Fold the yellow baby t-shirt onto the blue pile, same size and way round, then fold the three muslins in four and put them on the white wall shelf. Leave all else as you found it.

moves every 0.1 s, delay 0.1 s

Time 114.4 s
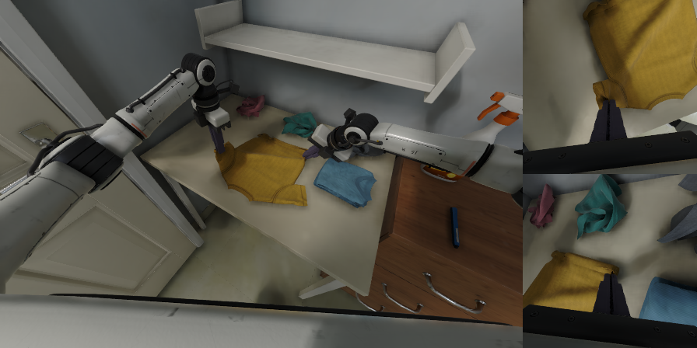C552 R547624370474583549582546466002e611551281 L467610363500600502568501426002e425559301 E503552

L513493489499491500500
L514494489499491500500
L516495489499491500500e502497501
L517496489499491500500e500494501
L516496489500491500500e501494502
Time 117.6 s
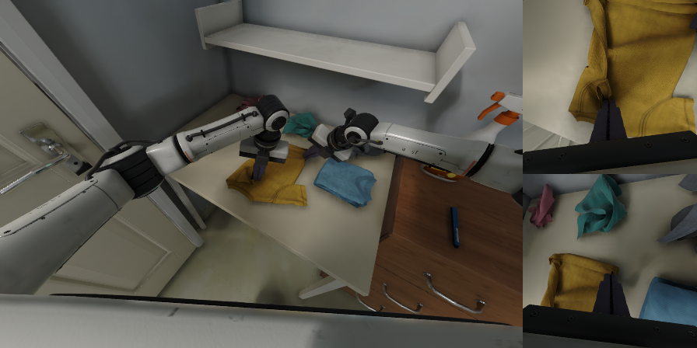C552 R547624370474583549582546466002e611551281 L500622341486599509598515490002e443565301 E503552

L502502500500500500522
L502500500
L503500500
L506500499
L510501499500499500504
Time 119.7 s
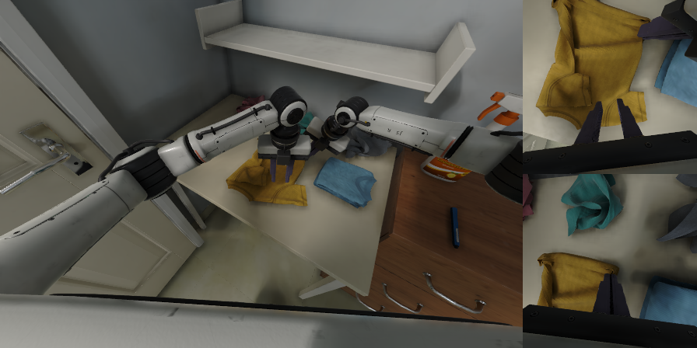C552 R547624371482593533584532456002e603549287 L521616334506600507600494492032e449565300 E503552

R500500500492502495500 L533502476501501489500
R500500500494501496500 L528503479501501491500
R500500500496500497500 L517502487500501495500
hold
hold
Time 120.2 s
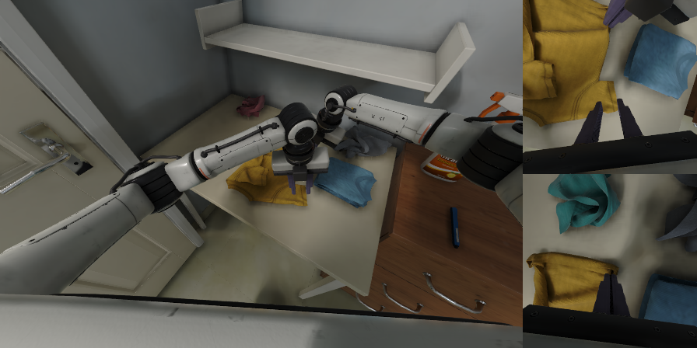C552 R547624370490597522585520451002e593547292 L534616323521597507597480490032e451571297 E503552

hold
hold
L500503500503499503500
L501505499506498507500
L501507498508498510500
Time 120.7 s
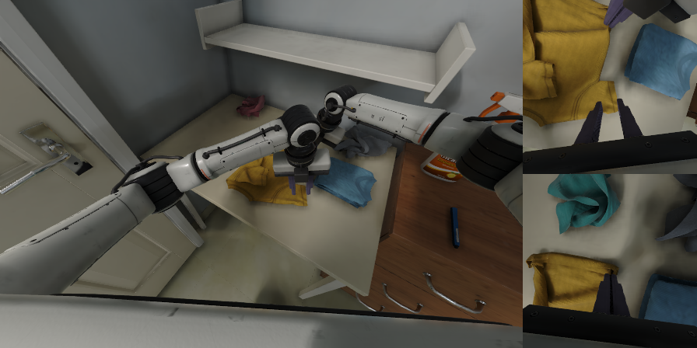C552 R547624370490597522585520451002e593547292 L534617324519598509598482491032e452571297 E503552

L500510499508498511500
L499511500507498509500
L498511501505498506500
L499512501
L500512500
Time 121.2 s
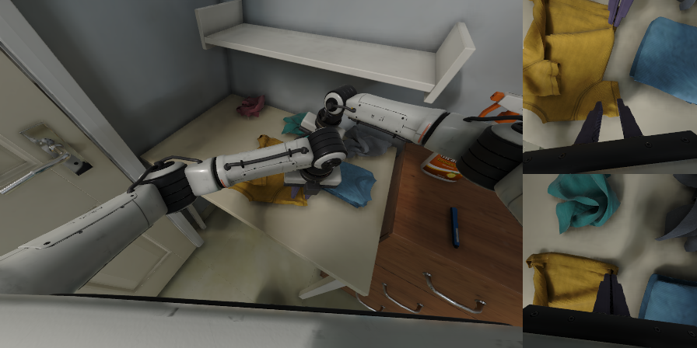C552 R547624370490597522585520451002e593547292 L534623323502597522600500493032e460570296 E503552

L500507500
hold
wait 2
L500501500
L500503500
L500504501
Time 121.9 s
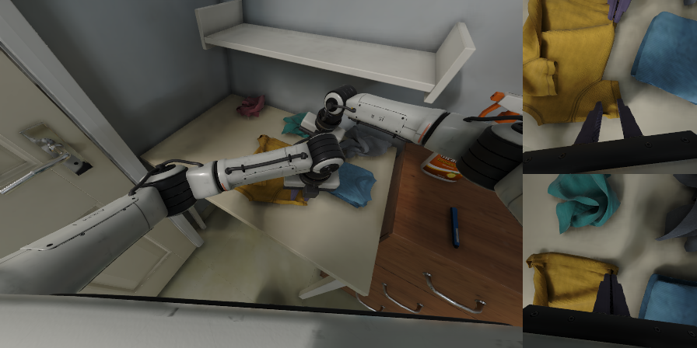C552 R547624370490597522585520451002e593547292 L534626323502597522600499493032e460571295 E503552

L500503501
L500503501
L500503500500500500490
L500503500500500501490
L500503501500500501490
L500503500500500500500
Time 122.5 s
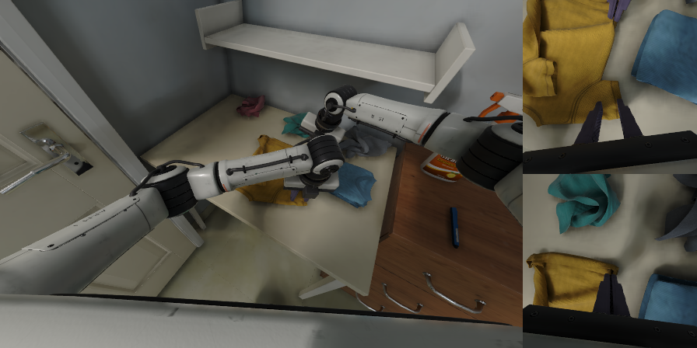C552 R547624371490597522585520451002e593547293 L534627324501597522600500493032e460572295 E503552

hold
L500503500500500500504
hold
hold
hold
hold
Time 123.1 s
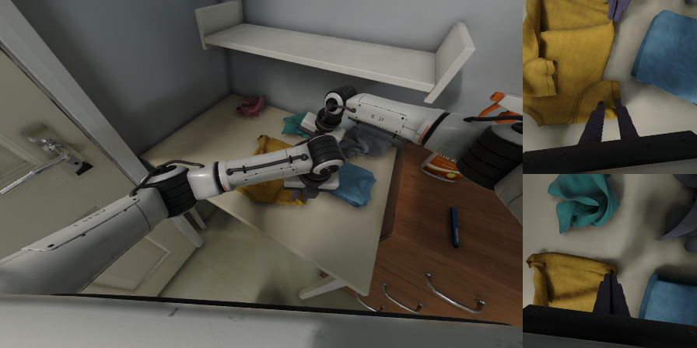C552 R547624371490597522585520451002e593547293 L534627324502597523600500493026e460572295 E503552

L499504500500500500492
hold
L500503500
hold
hold
hold
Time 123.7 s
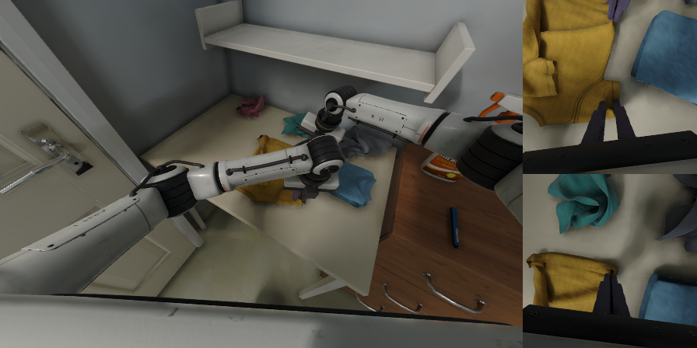C552 R547624371490597522585520451002e593547293 L534627324502597523600500493018e460572295 E503552

L499504500500500500496
hold
L499503500500500500494
hold
L500504500499500501495
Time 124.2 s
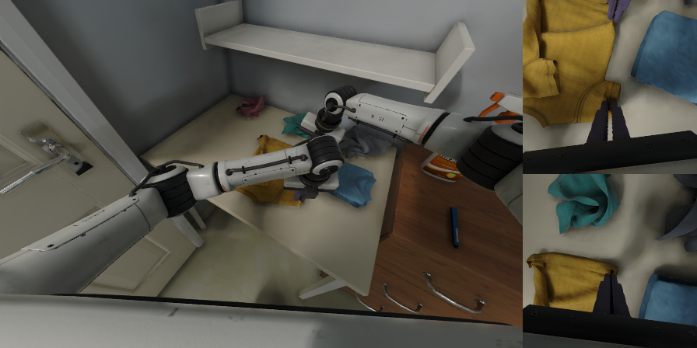C552 R547624371490597522585520451002e593547293 L534627324502597523600499493007e460572295 E503552

hold
hold
L499503500
hold
hold
R500499501501501500500 L499498499501501500500
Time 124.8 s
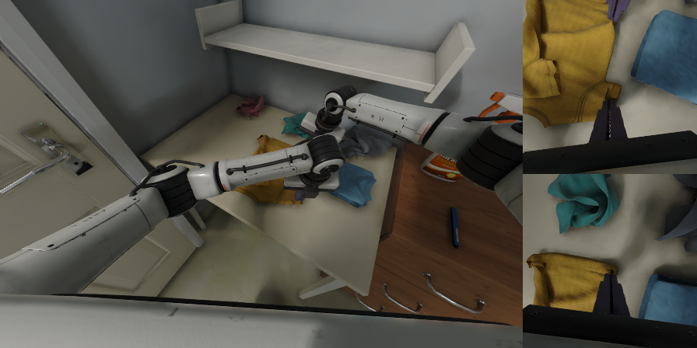C552 R547624371490597522585520451002e593547293 L534627324502597522600500493003e460572295 E503552

R501498501501501499500 L498494499503502500500
R502498501501500499500 L497490499503502500500
R501497502502500499500 L497488499503502500500
R501497502502500498500 L497488499503502499500
R501497501501500498500 L497489500503502499500
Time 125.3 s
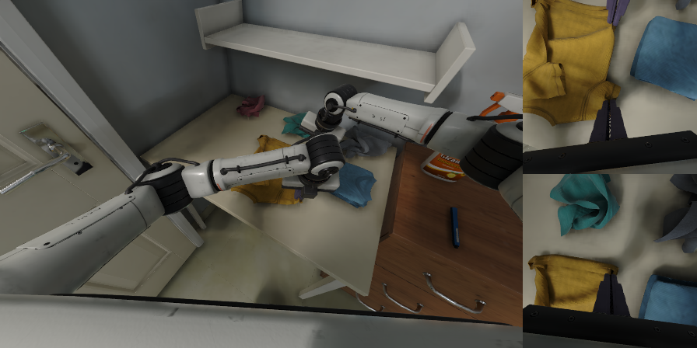C552 R547623371491596525585520451002e594546292 L533622323503596527599500489003e458571296 E503552

R500497501501501498500 L497489501503503500500
R500497501 L496489501503505500500
R500496501501500498500 L495489501502506500500
R499496501502500498500 L493489502502506500500
R497496502502500498500 L491488504502506500500
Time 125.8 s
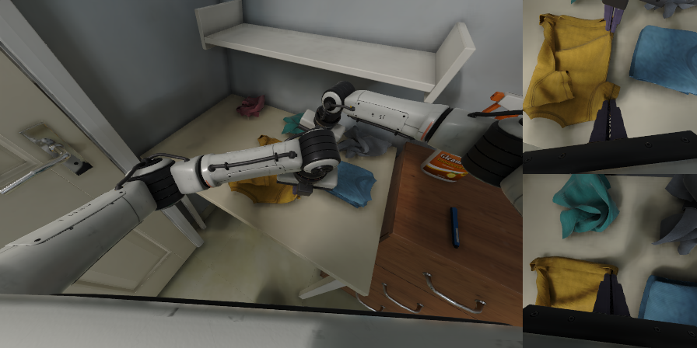C552 R547621372495596527585518451002e593545293 L531616324506594532598500481003e454569298 E503552

R498495503501500498500 L490488505502507499500
R497495503501500497500 L488489506502507499500
R496496503501501497500 L487490507502507500500
R496496503501501498500 L487492507502508500500
R496497503502500498500 L487493507501508500500
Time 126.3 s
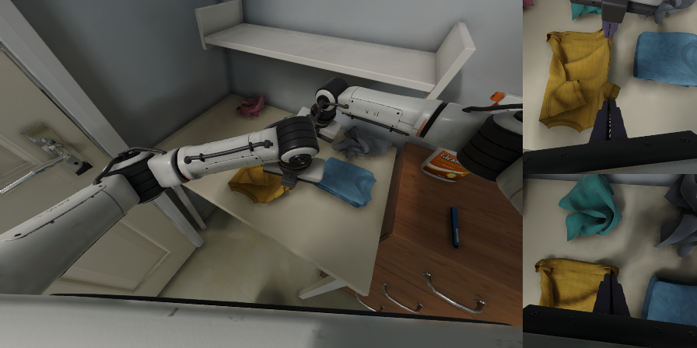C552 R545618373500596529585516450002e591543294 L524610327512593535595500468003e445567300 E503552

R495497503502500497500 L486494507500507500500
R495497503 L485494508500507500500
R495497504501501498500 L484495509500507500500e478493501
R494497504502501497500 L484496509500508500500
R494498504502500497500 L483497509500508500500
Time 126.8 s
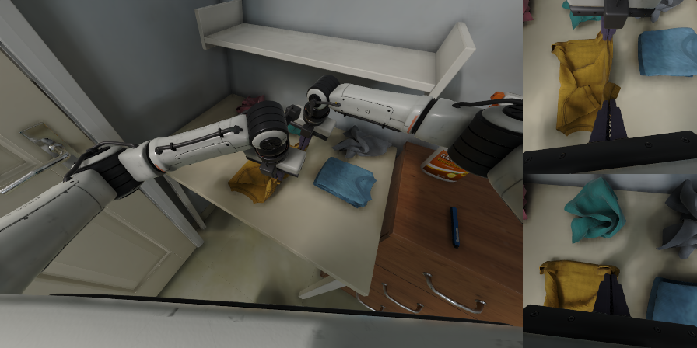C552 R542617375504595532586513450002e587542295 L516606331517593534589500454003e433564300 E503552

R494499504502500498500 L483498509500507500500
R494500504 L484500509500508500500
R494500504501500498500 L485503509500509500500
R493502504501500498500 L485504509500508500500
R494502504502500498500 L485505509500508500500
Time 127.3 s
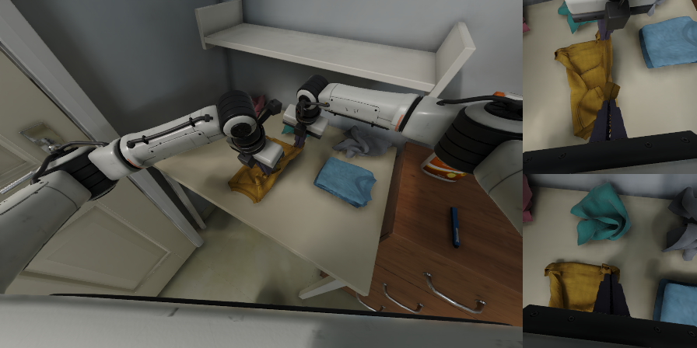C552 R539616377508593535586511451002e582541297 L507606337523593530581500441003e422563298 E503552

R494503503 L485506509501508500500
R494503504501501499500 L486506508501508500500
R495503504501501499500 L488506507500508499500
R495502503501500499500 L489507507500507499500
R496502503501500499500 L489508506500506500500
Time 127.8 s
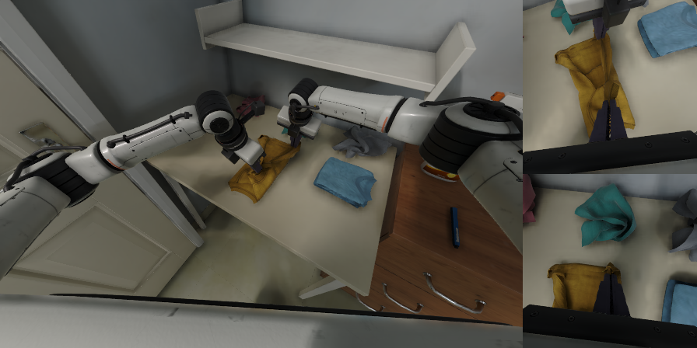C552 R536618379510593537586510450002e577542298 L499610341528592527571499429003e413563295 E503552

R496503502501500499500 L491507505500506500500
R496504502501500499500 L492507505500506500500
R497504502501500499500 L492508505500506500500
R497504502 L493509504500505500500
R497504502501500500500 L493509504500505501500
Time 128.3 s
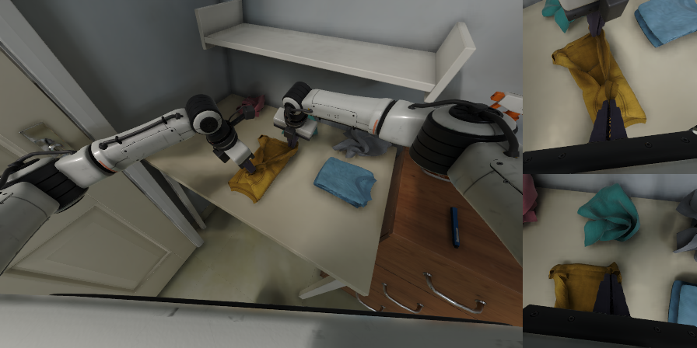C552 R534620381512592538586510450002e574543298 L495614344531592524562499421003e409564293 E503552

R498504502501500499500 L494510504499505501500
R499504502501500499500 L495510503499505500500
R498504501 L495510503500504500500
R498503501501500500500 L495509503500504500500
R499502501 L498505502
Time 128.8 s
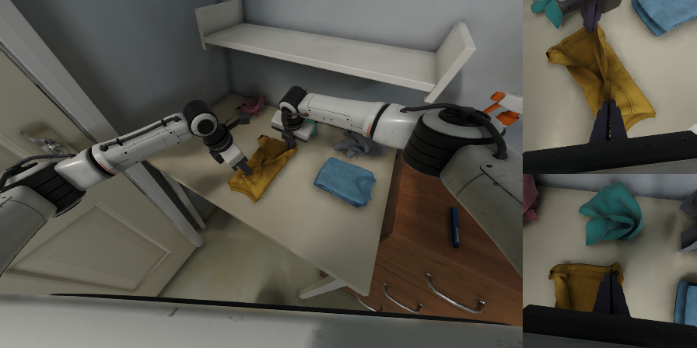C552 R532622381512591539586510450002e572545298 L492620346532592520555499416003e408565291 E503552

hold
hold
hold
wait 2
L501497499500499501500
R500499500 L503493498500498501500
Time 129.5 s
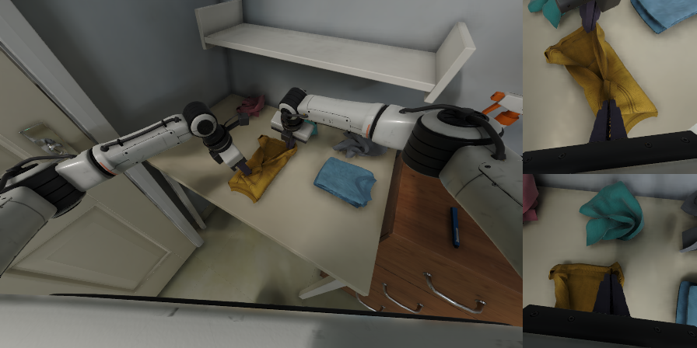C552 R532622382512591540586510450002e572545298 L491620346533593520554499416003e407566291 E503552

R501498500 L505491497500498501500
R501498499499500500500 L505491497500498501500
R501499499 L505491497500497501500
R501499500 L505491497500497501500
R502499499 L506491497500497501500
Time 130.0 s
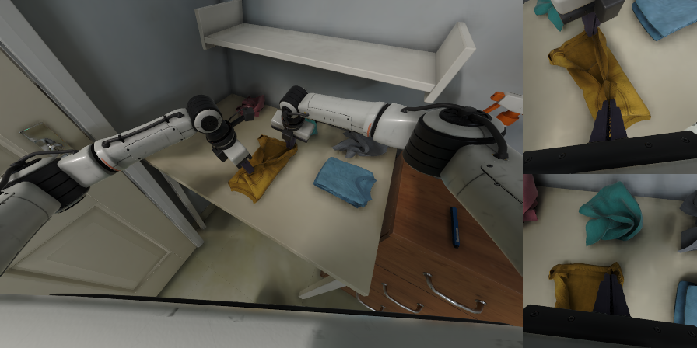C552 R533621381512591539586510450002e572545298 L494615345530593521558500419003e409564293 E503552

R501499499 L507491496500497501500
R502499499499500500500 L508492495500497502500
R502498499 L508492494501497502500
R503498499 L510492493501497502500
R503498498 L513492492501497502500
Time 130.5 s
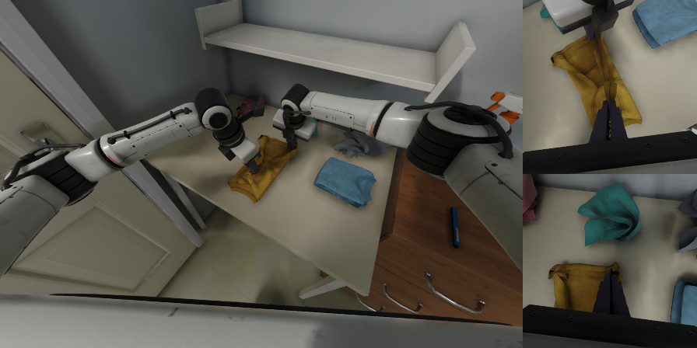C552 R533621381512592538586510450002e573544298 L498611343526594524563502422003e413563295 E503552

R504498498499500500500 L515492491501497502500e513494507
R503498498 L516493489501497502500
R502498499 L514493490501497502500
R502499499 L511495492501497502500
R502499499499500500500 L508498495
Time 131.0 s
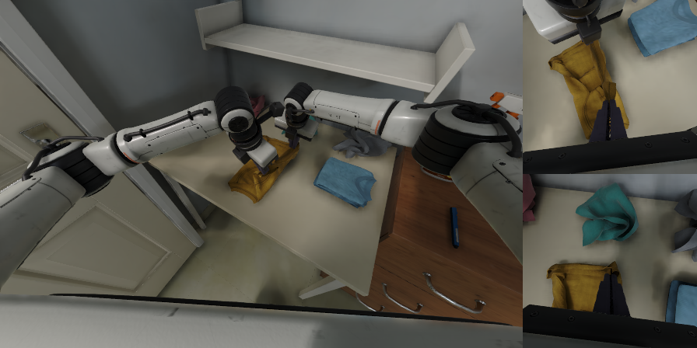C552 R535620380512592538586509450002e575543298 L505607337521594527567506426003e421561299 E503552

R501500499 L504501498
R499502501 L499507501499502499500
R498504501 L496513502499505498500
R498504501 L494515503499505497500
R498503501 L494514504499505497500
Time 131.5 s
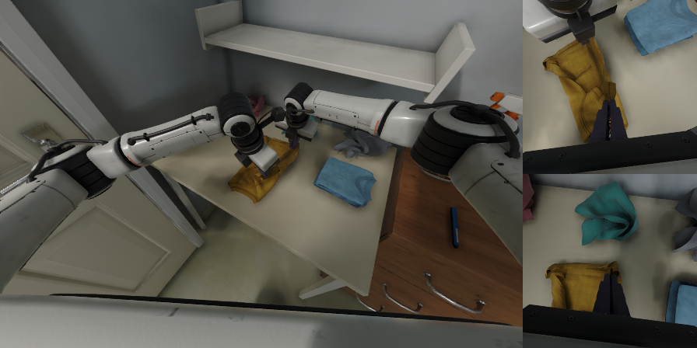C552 R535620380512592537586509450002e574544298 L506610337523594526565505424003e421562299 E503552

R498503501 L494512504499505498500
R498503501501500500500 L494510504500504499500
R499502501 L494510504500504500500
R499501501 L495509503500504500500
R499501501 L495508504501503499500
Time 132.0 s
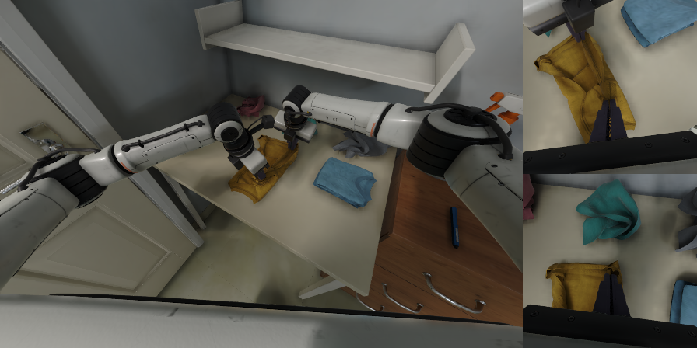C552 R534622380511592538586510450002e573545298 L503617339527594523559503419003e416565296 E503552

R499502501501500499500 L494507504501503499500
R499502501 L494507504500503500500
L495506503500503500500
R499501500 L497504501
R499500500
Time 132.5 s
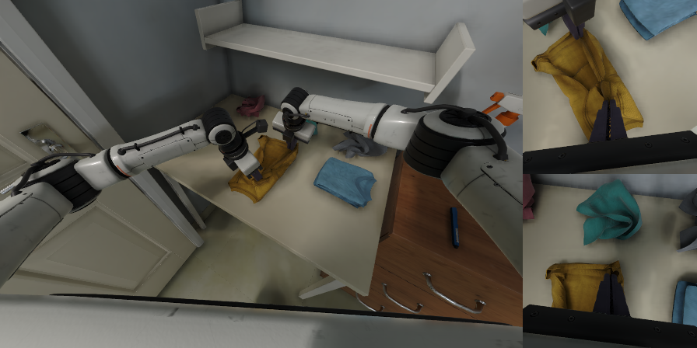C552 R534623381512592538586509450002e572545298 L500621341529593522554503416003e413566294 E503552

hold
hold
hold
L502495499499498500500
L505491498499496500500
L506490497499495500500
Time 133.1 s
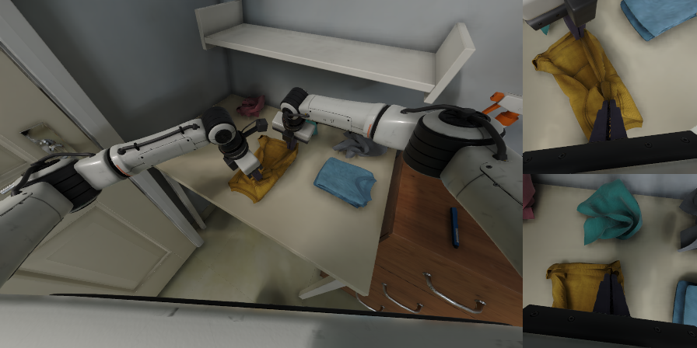C552 R533623381512592538586509450002e572545298 L501619340529593522556502417003e414566294 E503552

L505490497499495500500
L506489496499495500500
L507489495499494500500
L508490495499493500500
L510491495499493500500
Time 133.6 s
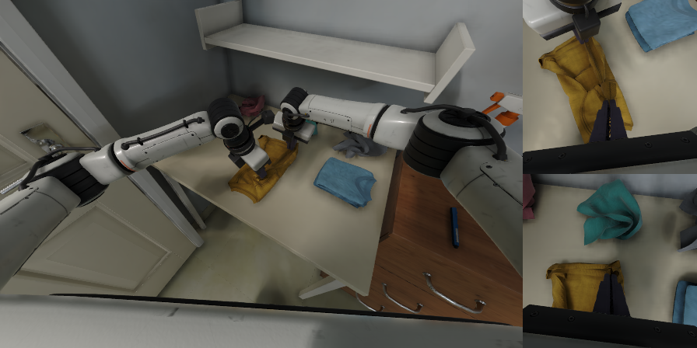C552 R533623381512592538586509450002e572545298 L504613338526594523565501424003e417565296 E503552

L511493494500492500500
L511494493500492500500
L512495492500491499500
L514495491500490499500e513497505
L516496490500490499500e515498505
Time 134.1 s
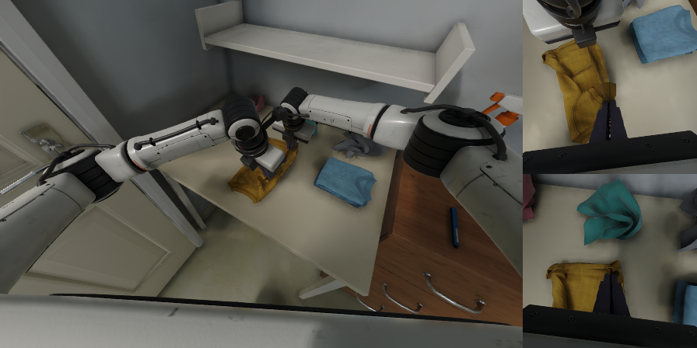C552 R533623381512592538586509450002e572545298 L510610335524593527575500434003e424564298 E503552

L517496490500491498500
L516497489499491498500
L515498490500490499500
L514500491499491499500
L514501491499492498500
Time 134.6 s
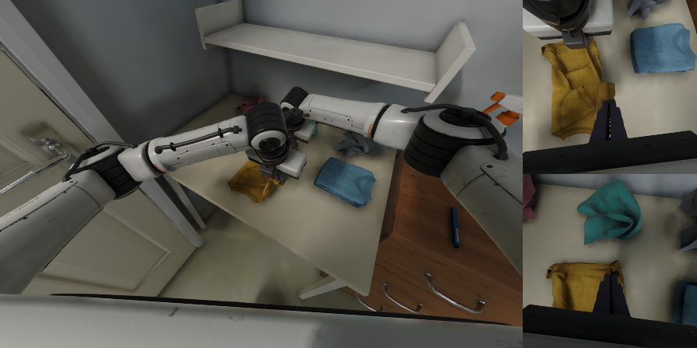C552 R533622381512592538586509450002e572545298 L520608329520593531587497451003e433564300 E503552

L513503491499493497500
L512504492499494498500
L511505492498495498500
L511506492498495498500
L510506493499495498500
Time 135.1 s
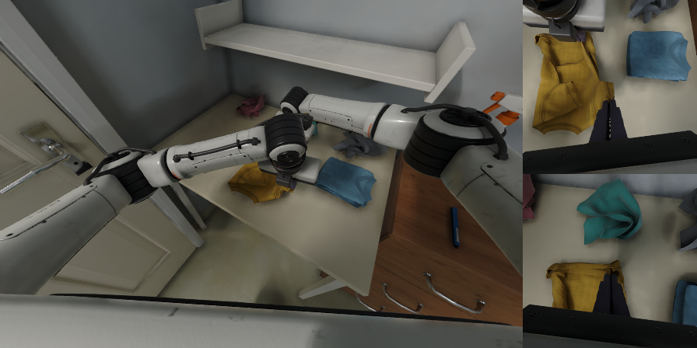C552 R533622381512592538586509450002e572545298 L526610325520593531592493463003e440567300 E503552

L509506494499496498500
L508507494499496498500
L508507494499497499500
L505504495499498499500
hold
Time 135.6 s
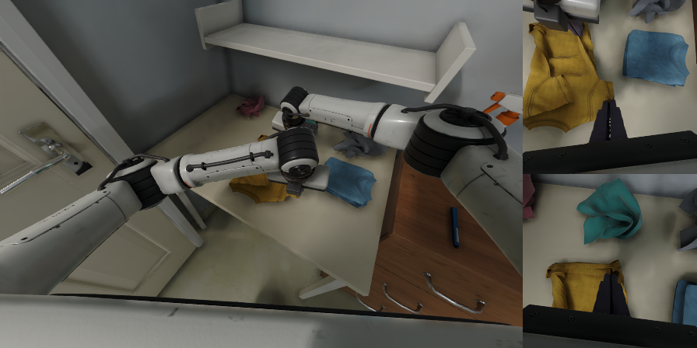C552 R533622380512592538586509450002e572545298 L531613322520593532595490470003e445570298 E503552

hold
hold
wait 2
L497499501499503501500
L494498503500505502500
R500501503 L492497505500505502500
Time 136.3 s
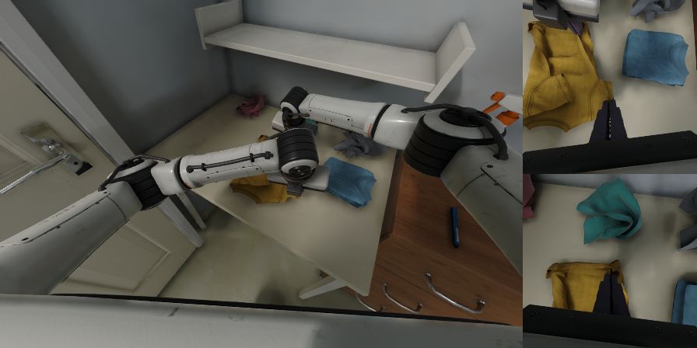C552 R533622380512592538586509450002e572545298 L531614322520593532595490469003e445570298 E503552

L491497505501506502500
L491497505501506502500
R501500501501500500500 L490497505501506502500
L489498506501507502500
L489498507501507502500
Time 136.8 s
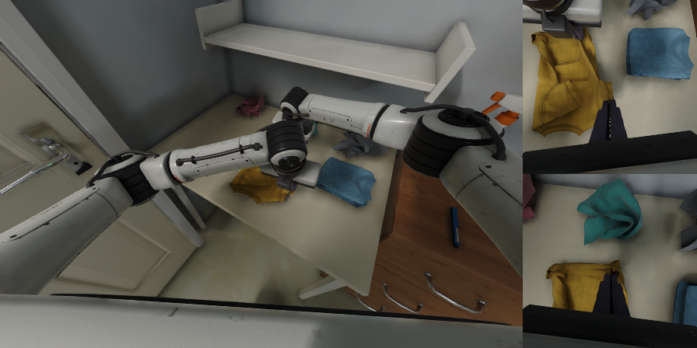C552 R533623381512592538586509451002e572545298 L526612325520593531591494460003e440568299 E503552

L488498507500507502500
R500500501 L487499508501508503500
L486499508501508503500
L485499508501508503500
L486499509501508503500
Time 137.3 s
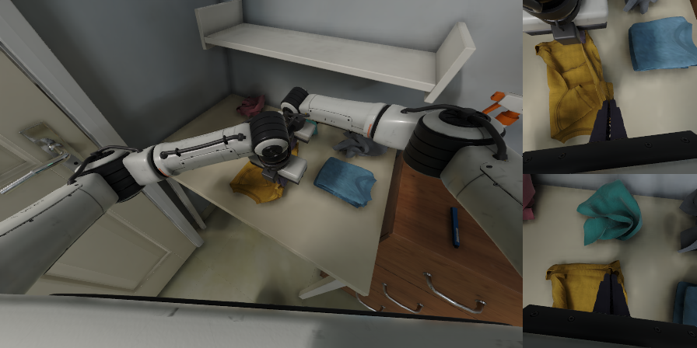C552 R534622381512591539586509451002e572545298 L519611329520593530585499447003e433566300 E503552

L486500509501509503500
L486501509500508502500
L486503508499508500500
R499500501 L486505508499508500500e482496497
R498500501 L487507507500508499500
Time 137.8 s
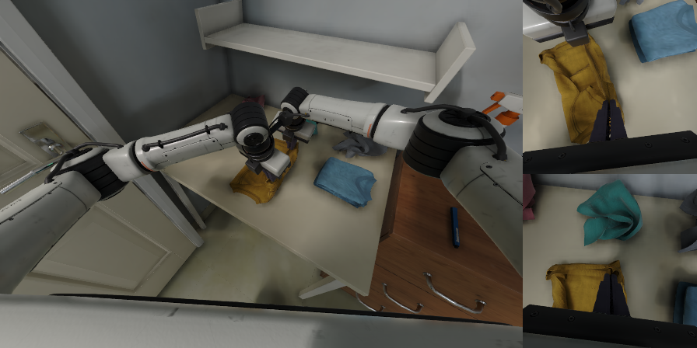C552 R533622381512591539586510451002e572545298 L511612334521594527575502434003e425564299 E503552

R498501501 L488507507500507499500
R498501501 L489507506499507499500
L490506506500507500500
R499500501501500500500 L491506506500506500500
L492507505500505500500
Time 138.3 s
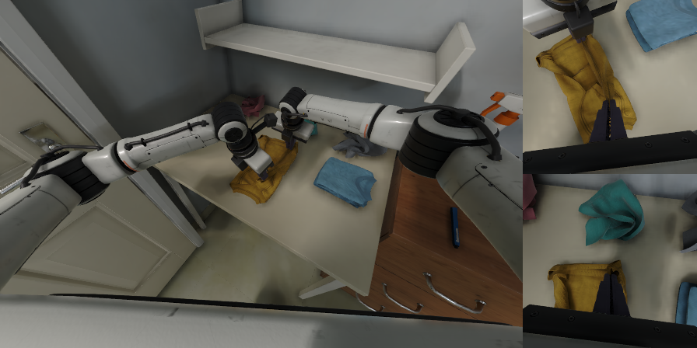C552 R533623382512591539586509451002e571545298 L505616338526594523565501424003e417564297 E503552

L493507504501505500500
R499500500 L492507504501505500500
L493507504500505499500
R499501501501500499500 L494507503500505499500
R499501501 L495506503501504500500
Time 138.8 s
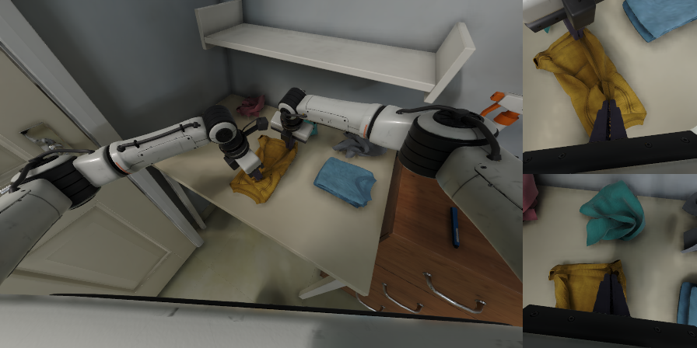C552 R532623382512591539586510451002e570545298 L500620341529593521557501418003e413565295 E503552

L497504501
L499502500500501500500
hold
hold
hold
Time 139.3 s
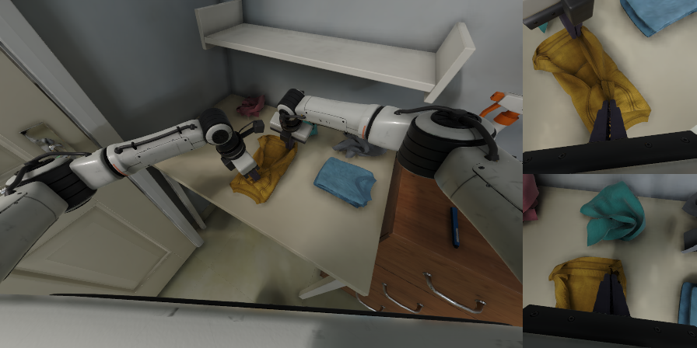C552 R532623382513591540586510451002e570545298 L499621341530593521553502416003e412565294 E503552

hold
L500501500
R500501500500500500516 L500502500500500500515
R499501500 L500502501
R498501501500500500522 L499502502500500500521
R497501501502499500500 L499501502
R496501502503499500500 L498500502
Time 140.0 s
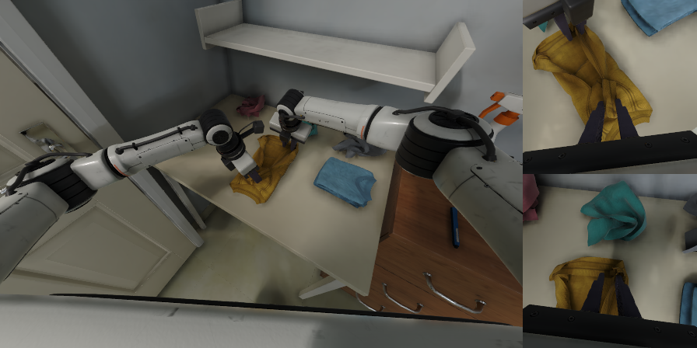C552 R531623383513590541587510451024e569546299 L499622342530593521554502416024e412566294 E503552

R495501504 L497499505
R492502505501499500504 L494500509500500500504
R490501506504499500500 L493500510
R489500507506499500500 L493500511
R488499507505499500500 L492499511
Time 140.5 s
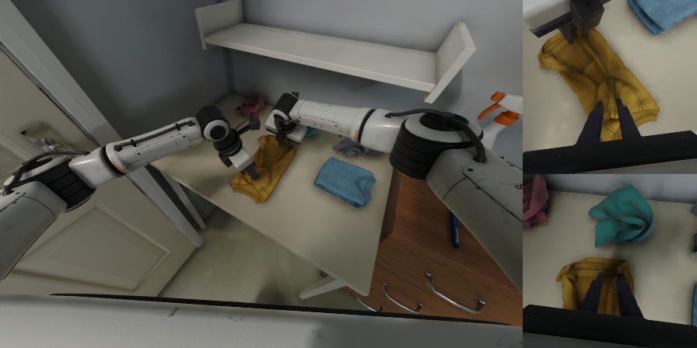C552 R527624385512588546587513453028e567547299 L496622346530593520553501415028e412565294 E503552

R490498506 L492497510
R494498504 L495497506
L499499502500500500503
hold
hold
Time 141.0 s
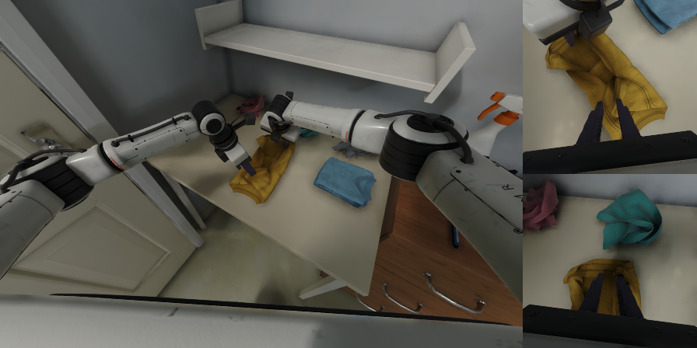C552 R524623387512586549588514454028e563547299 L494622349530593520553501415028e411564294 E503552

hold
hold
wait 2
R500488496500500500503 L497489502500496501500
R499475493499499499504 L495478505501492502500
R501472490 L494477507501491502500
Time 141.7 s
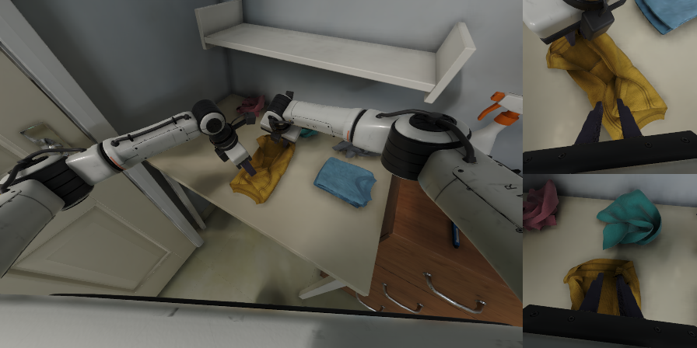C552 R524621386512586549588514454028e564546299 L493620349529593521556502417031e411563294 E503552

R503476487498499499500 L494482509501491502500
R508480482496496499500 L495486514501491500500
R513483476493493499500 L496488518502492499500
R521484469491492499500 L497490524502492499500
R528485463491492498500 L499492529502492498500
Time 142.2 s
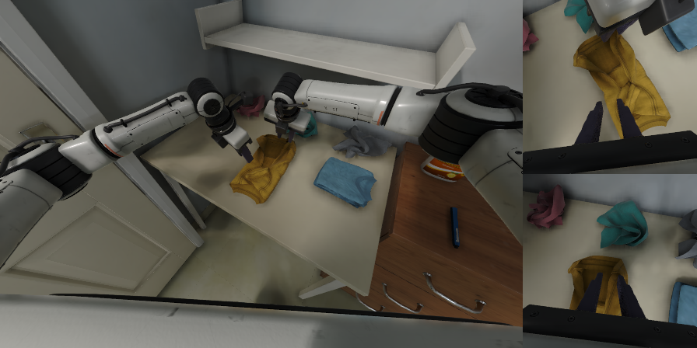C552 R527608378510589545591510459032e576537298 L490610356524593528569504428031e412559296 E503552

R532488459490491498500 L502494531502491498500
R531489457490490498500 L504495531502491498500e517494508
R528490457490491497500 L507498530503493497500e516495507
R525491459489491497500 L508500529504495496500e515499505
R521492461490491498500 L510503528505496496500e515501504
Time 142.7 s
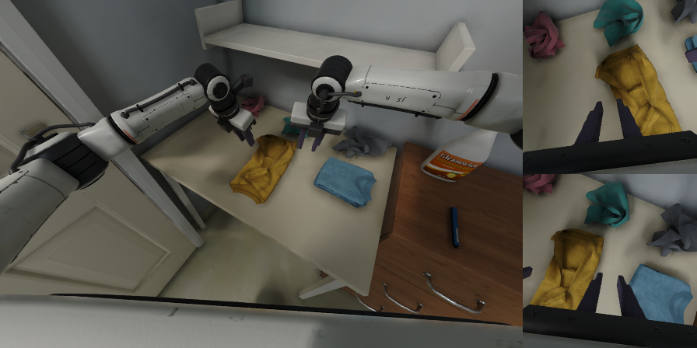C552 R543601355507595531597501475032e598530291 L492607373522591535579503439031e421556300 E503552

R519493463491492498500 L511505526504496496500
R516495466491492498500 L511505523504497496500
R514496468492493498500 L510506522504497496500
R513497470493494498500 L510507521503497497500
R511498475494495499500 L511506518503498497500
